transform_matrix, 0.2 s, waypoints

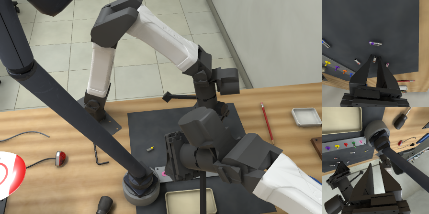R 36 -74 156, 0 70 -72, -93 26 26, 21. L 274 30 13, 7 -29 -96, 97 24 0, 20. Camera -226 -295 780, 46 46 -76, 73 -69 2
right matrix: -0.366 -0.930 -0.001 0.036 -0.668 0.262 0.696 -0.074 -0.648 0.256 -0.718 0.156; gripper: 0.021
left matrix: -0.226 0.972 0.067 0.274 0.928 0.236 -0.287 0.030 -0.295 -0.002 -0.955 0.013; gripper: 0.020

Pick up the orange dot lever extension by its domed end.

right matrix: -0.367 -0.930 -0.001 0.036 -0.668 0.262 0.697 -0.073 -0.648 0.256 -0.717 0.156
left matrix: -0.225 0.972 0.070 0.275 0.928 0.236 -0.289 0.030 -0.298 0.000 -0.955 0.013; gripper: 0.002
